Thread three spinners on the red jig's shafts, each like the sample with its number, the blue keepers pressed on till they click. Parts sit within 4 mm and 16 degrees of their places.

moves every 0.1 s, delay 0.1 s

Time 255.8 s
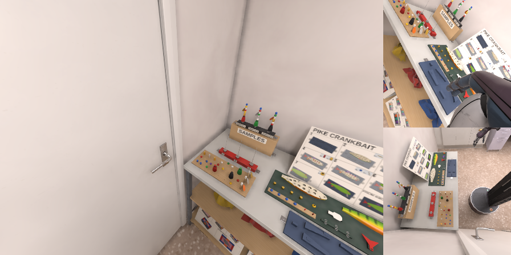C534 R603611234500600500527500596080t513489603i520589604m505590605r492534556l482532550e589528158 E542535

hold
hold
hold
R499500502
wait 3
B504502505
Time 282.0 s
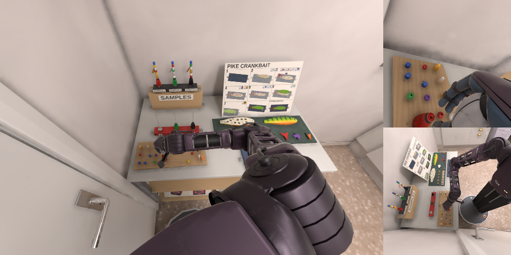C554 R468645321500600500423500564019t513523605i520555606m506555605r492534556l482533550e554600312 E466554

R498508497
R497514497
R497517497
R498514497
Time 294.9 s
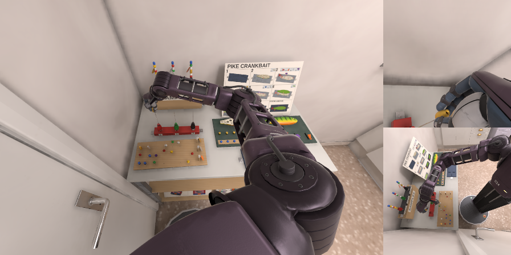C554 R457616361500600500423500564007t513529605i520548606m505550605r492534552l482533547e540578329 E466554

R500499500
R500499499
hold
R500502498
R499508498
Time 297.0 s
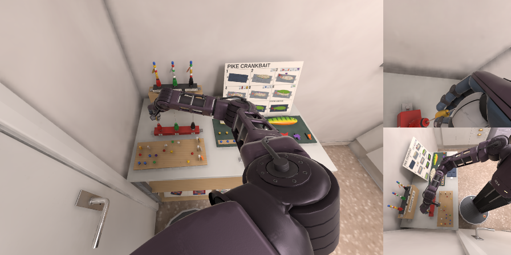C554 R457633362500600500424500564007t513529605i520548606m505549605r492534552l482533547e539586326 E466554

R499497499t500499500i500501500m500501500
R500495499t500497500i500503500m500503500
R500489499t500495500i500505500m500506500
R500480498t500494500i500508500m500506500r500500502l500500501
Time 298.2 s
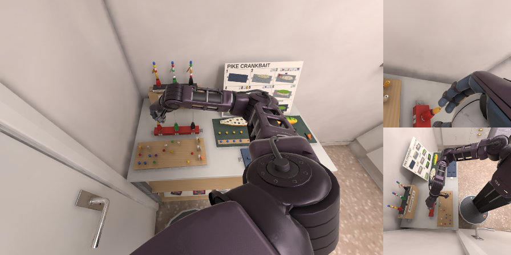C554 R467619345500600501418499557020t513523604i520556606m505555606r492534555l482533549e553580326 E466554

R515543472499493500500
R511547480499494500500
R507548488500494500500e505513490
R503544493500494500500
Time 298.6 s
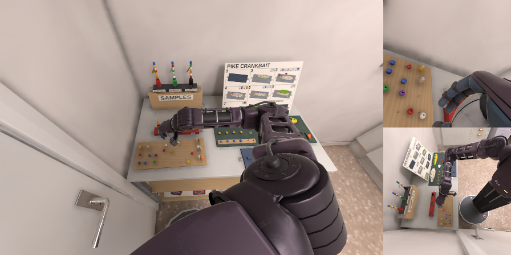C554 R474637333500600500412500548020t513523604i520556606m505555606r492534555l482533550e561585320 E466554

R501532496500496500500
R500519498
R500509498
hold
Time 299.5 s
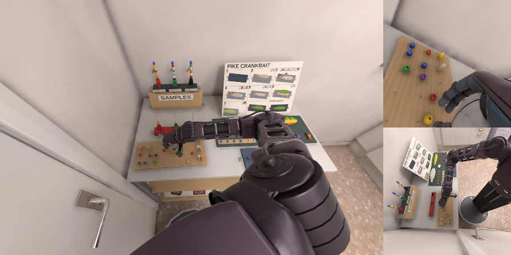C554 R475652331500600500410500543020t513523604i520556606m505555606r492534555l482533550e561590317 E466554

R499518498
R499515498
R499509499
R499504499
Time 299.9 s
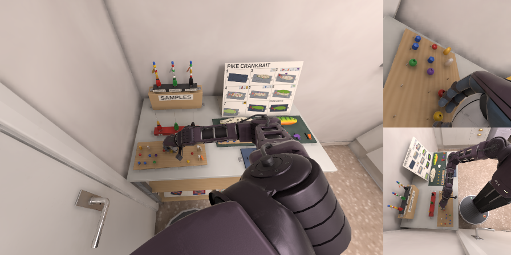C554 R475659331500600500410500543020t513523604i520556606m505555606r492534555l482533550e559594315 E466554

hold
hold
hold
Rt500504500i500493499m500494499
hold
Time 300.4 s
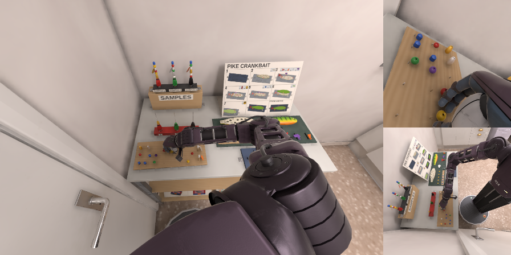C554 R474660331500600500410500543019t513523604i520556606m505555606r492534555l482533550e559594315 E466554

Rm500495500
Rt500504500i499496500m500496500
hold
Rt500504500
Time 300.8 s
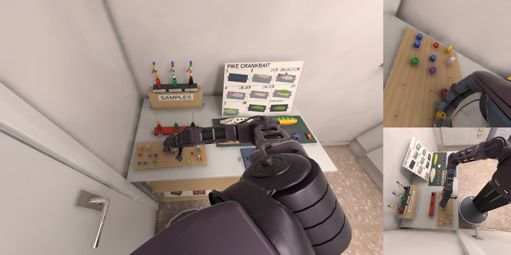C554 R474660331500600500410500543008t513528604i520548605m505549605r492534555l482533550e559594315 E466554

Rt500502499
Rt500503499i500499499r500500498l501500499
Rt500504499i500497499m500497499l501500498
Rr500500497
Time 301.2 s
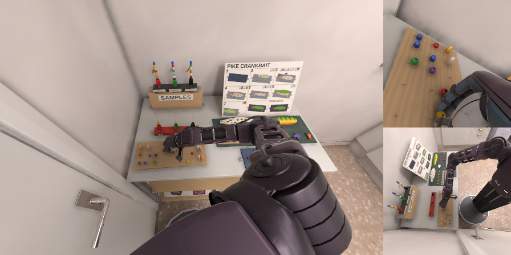C554 R474660331500600500410500543007t513528604i520548605m505548605r492534555l482533549e559594315 E466554

Ri500498500l500500498
R500499499
R500496499
R499490499
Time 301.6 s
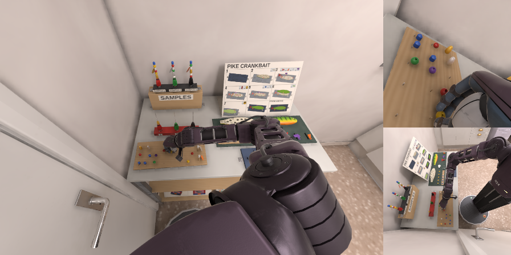C554 R475660330500600500410500543006t512529604i520547605m505548605r492534552l482533547e559594315 E466554

R499479501
R498465502
R496454505
R494448509
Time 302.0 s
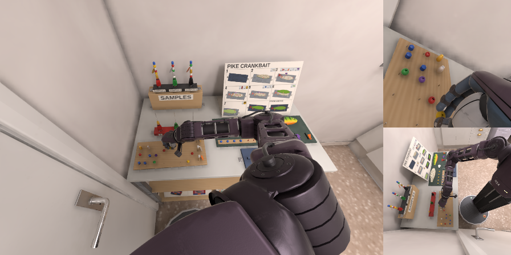C554 R474648331499600500410499543006t512529604i520547605m505547605r492534552l482533547e560590317 E466554

R490448516
R486451523e488476518
R481458530500499499500
R477465537
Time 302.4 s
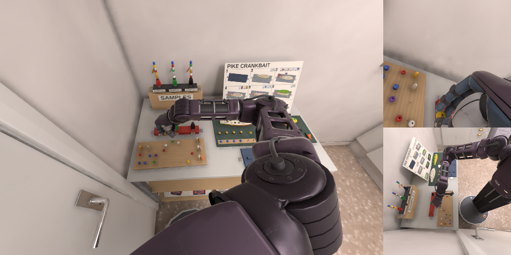C554 R469627340500600500410500543006t512529604i520547605m505547605r492534552l482533547e558581324 E466554

R476474541
R476483541
R480491534
R486497523
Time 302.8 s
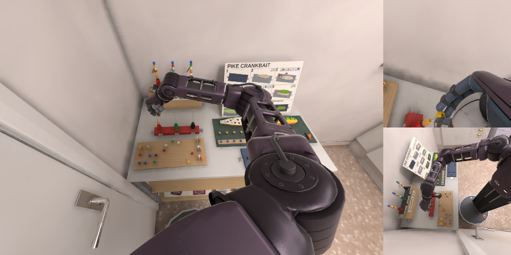C554 R459617357500600500409501542006t512529604i520547605m505547605r492534552l482533547e546576329 E466554

R492500512t501504499i499498499r500501499
hold
hold
hold
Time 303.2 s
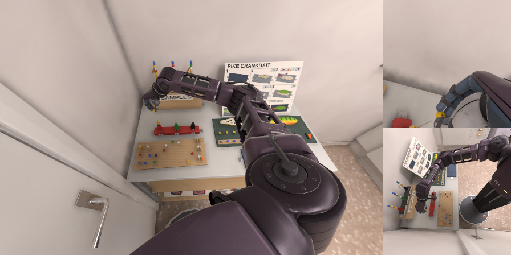C554 R456617362500600500409500542006t513529604i520547605m505547605r492535552l482533547e540575331 E466554

hold
hold
R500505499
R500510500
R499509499
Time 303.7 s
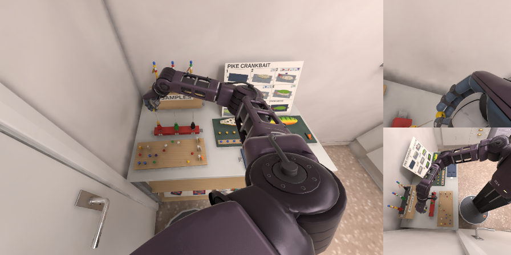C554 R457618362500600500409500542006t513529604i520547605m505547605r492535551l482533547e541576330 E466554

R499506499
R500505498
R500506498
R500508499
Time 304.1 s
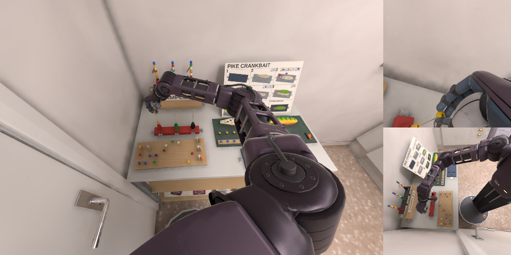C554 R456621362500600500409500542006t513529604i520547605m505547605r492535551l482533547e540577330 E466554

R499512499
R499517499
R500520499
R500518499
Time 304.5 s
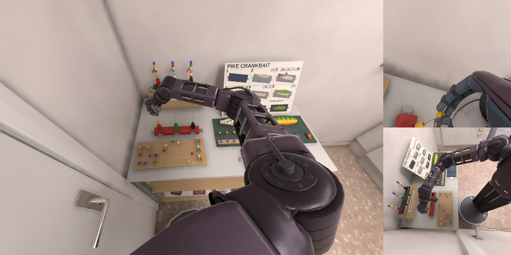C554 R456627362500600500409500542006t513528605i520547605m505547605r492535551l482533547e540580329 E466554

R500514499
R500508498
hold
hold
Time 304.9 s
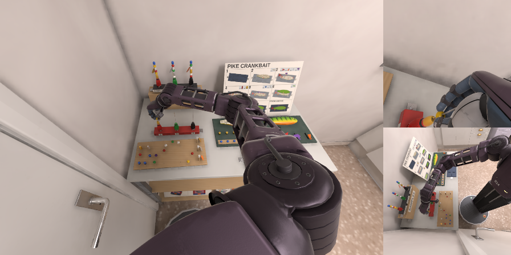C554 R457633362500600500409500542006t513528605i520547605m505547605r492535551l482533547e539582328 E466554

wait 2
R499498499t500502499i500499500m500499500
Rt500501500i500499500m500499500
R500497499t500498500i500502500m500502500
R500494499t500496500i500504500m500505500
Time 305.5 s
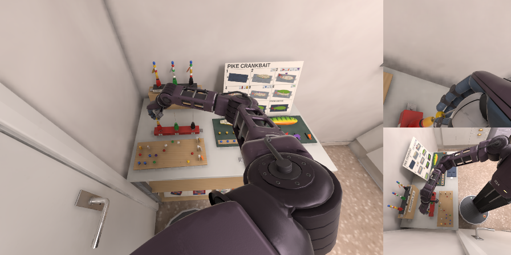C554 R456633362500600500409500542007t513528604i520547605m505547605r492535551l482533547e539582328 E466554

R500485499t500494500i500508500m500508500r500500501l500500501
R500475498t500496500r500500502
R501463493t500498500e507482506
R503458487r500500502l500500501
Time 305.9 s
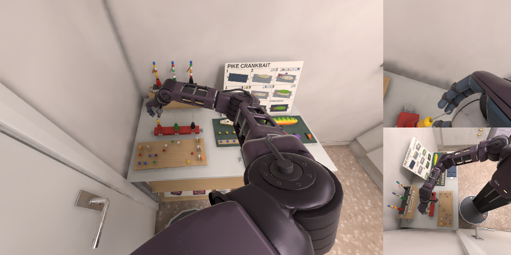C554 R456627362500600500409500542018t513523605i520554605m505554605r492535552l482533547e540580329 E466554

R508478472l500500501
R512505459l500500501
R513526457r500500501l500500501
R511538461
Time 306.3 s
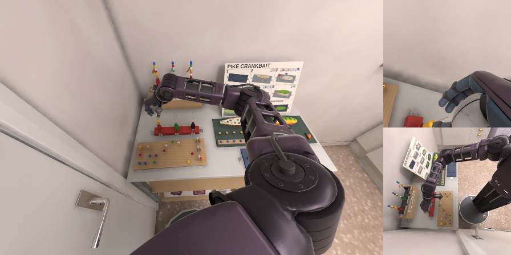C554 R460618352500600501409500542020t513523605i520555605m505555605r492534554l482533549e547577329 E466554

R509545466l501500501
R508548470r500499501
R506547477
R504544485
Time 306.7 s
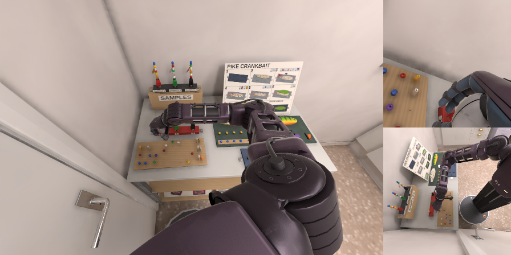C554 R464637337500600500409500542020t513523605i520555605m505555605r492534555l482533550e552586323 E466554

R502534491
R500521496
R499509499
R499503499
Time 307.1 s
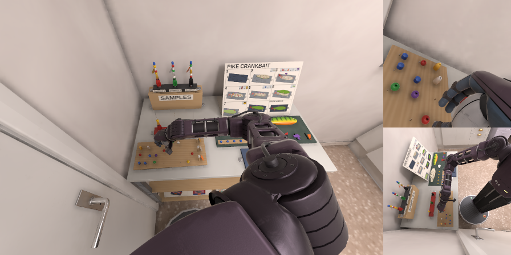C554 R465651333500600500409500542020t513523605i520555605m505555605r492534556l482533550e552593319 E466554

hold
hold
R500503498
R499508497e499501500
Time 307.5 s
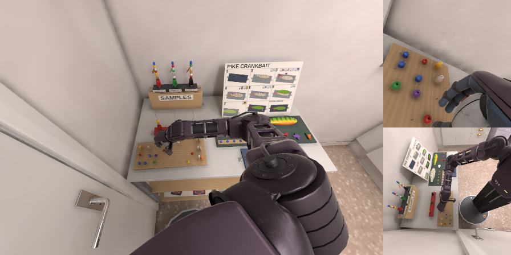C554 R465652333500600500409500542020t513523605i520555605m505555605r492534556l482533550e552593318 E466554

R499515497
R499518498
R499515497
R499509498
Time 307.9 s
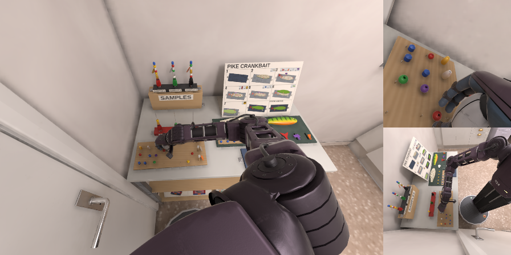C554 R465659332500600500409500542020t513523605i520555605m505555605r492534556l482533550e551595317 E466554

hold
hold
hold
Rt500505500i500495500m500495500
hold
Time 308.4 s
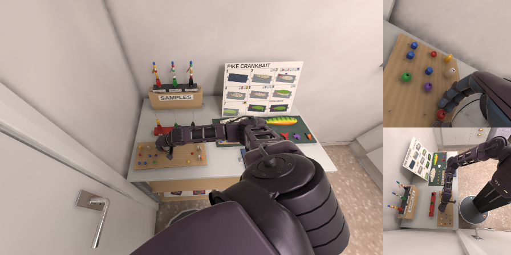C554 R465660332500600500409500542020t513523605i520555605m505555605r492534556l482533550e550596317 E466554

Rt500505500i500494500m500494500
Rt500505500i500495500m500495500
Rt500502500i500499500m500499500
Rt500504499i499498499m500498499r500500499l500500499
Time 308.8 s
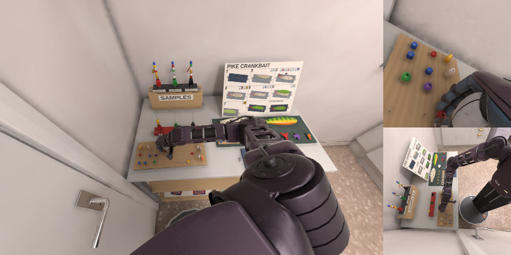C554 R465660332500600500409500542008t513528605i520549606m506549606r492534556l482533550e550596317 E466554

Rr500500498l500500498
Rt500505499i500496499m500496499r500500497
Rl500500498
R499499499
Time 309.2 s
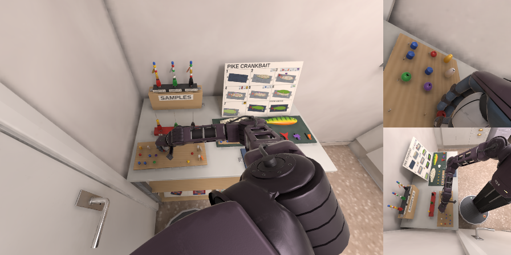C554 R465660332500600500409500542006t513529605i520548605m506548605r492534553l482533548e550596317 E466554

R499496499r500501499
R500491499i499499500
R500479500
R499465501
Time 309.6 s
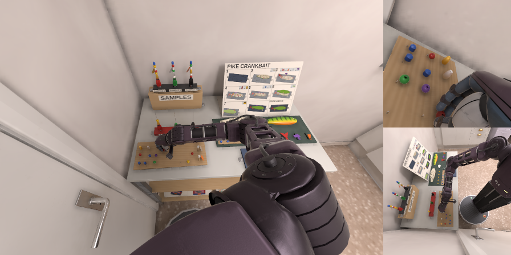C554 R465657332500600500409500542006t513529605i520548605m506548606r492534552l482533547e551596317 E466554

R498454503
R498448505
R497446509
R495447514
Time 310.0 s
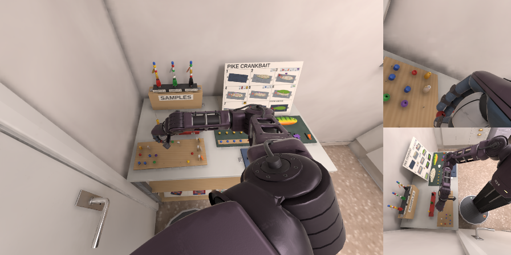C554 R465637334500600501409500542006t513529605i520548606m506548606r492534552l482533547e553588321 E466554

R493453524
R489464536e488478514
R487476544e483483512
R487487546e481489509
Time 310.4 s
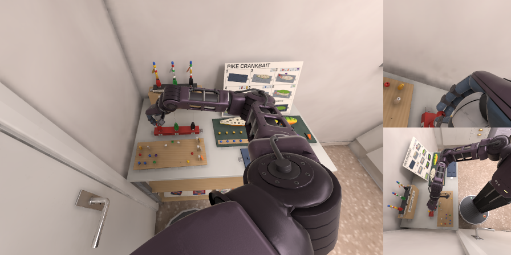C554 R461619347500600500409500542006t513529605i520548606m506548606r492534552l482533547e550579328 E466554

R489494538500501501500
R492498526
R496499513
R498499504501500500500
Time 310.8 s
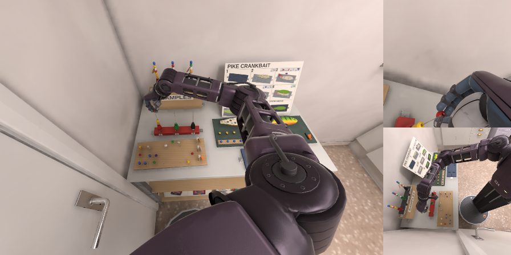C554 R457617361500600499410500543006t513529605i520548606m506548606r492534552l482533547e542575330 E466554

hold
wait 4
R500500498
hold
hold
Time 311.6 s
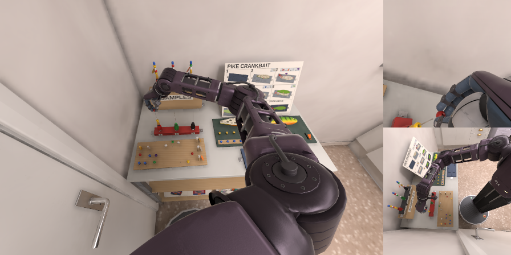C554 R457617362500600500410500543006t513529605i520548606m506548606r492534552l482533547e541575330 E466554

hold
R500501499
R499503499
R498505499
R498506499
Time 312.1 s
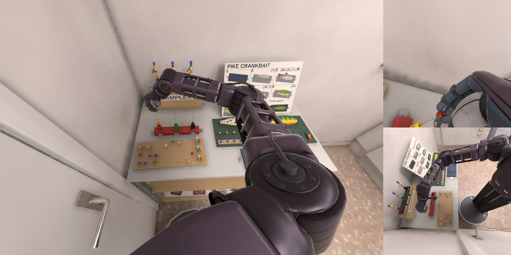C554 R457618362500600500410500543006t513529605i520548606m506548606r492534552l482533547e541576330 E466554

R499506499
R500505499
R500505499
R500506498
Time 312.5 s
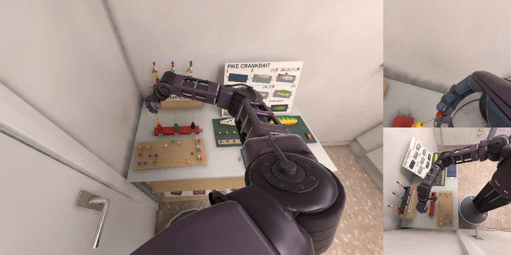C554 R457621362500600500410500543006t513529605i520548606m506548606r492534552l482533547e541577330 E466554

R500508498
R499511498
R499516499
R500519499
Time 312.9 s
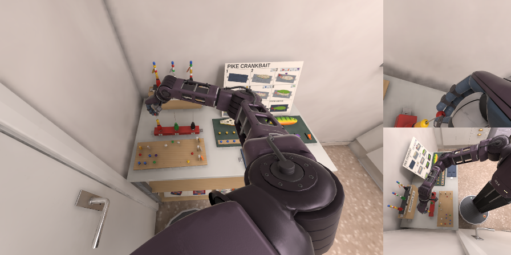C554 R457625362500600500410500543006t513529605i520548606m506548606r492534552l482533547e540579329 E466554

R500518498
R500513499
R500507499
hold
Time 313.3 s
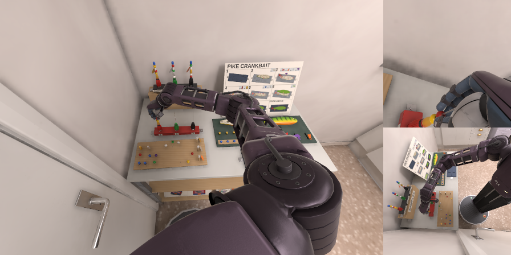C554 R457632362500600500410500543006t513529605i520548606m506548606r492534552l482533547e540582328 E466554

hold
hold
hold
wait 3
R499498499t500502499i500499499m500499499
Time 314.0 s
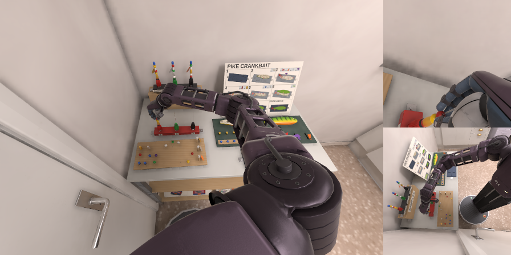C554 R457632362500600500410500543006t513529605i520548606m506548606r492534552l482533547e540582328 E466554

Rt500499500i500499500m500499500
R499497499t500498500i500502500m500502500
R500495499t500496500i500505500m500505500
R500488498t500494500i500509500m500509500r500500501l500500501
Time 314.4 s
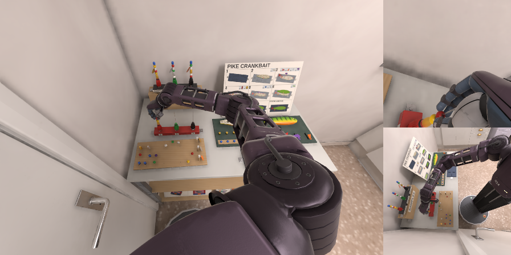C554 R457632362500600500410500543008t513528605i520548606m506548606r492534552l482533547e539582328 E466554

R500479498t500495500i500506500m500506500r500500502
R502466497500504500500t500498500
R508458496500508500500r500500502l500500501
R524473490500512500500l500500501
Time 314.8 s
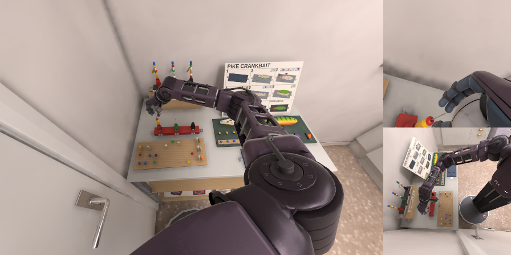C554 R457623362499600500411500545020t513523605i520555606m506556606r492534554l482533548e541579329 E466554

R540495485500514499500l500500501
R548512483500516500500l500500501e546497487
R549521482500517500500
R548525482499517500500
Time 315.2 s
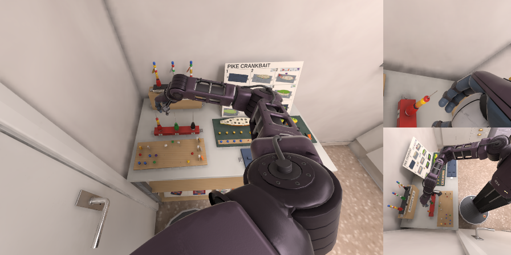C554 R472618357499600501422499562020t513523605i520555605m506556606r492534555l482533549e556576327 E466554

R546526482499516499500
R546527483500516499500
R545528483500516500500
R541528485500516500500
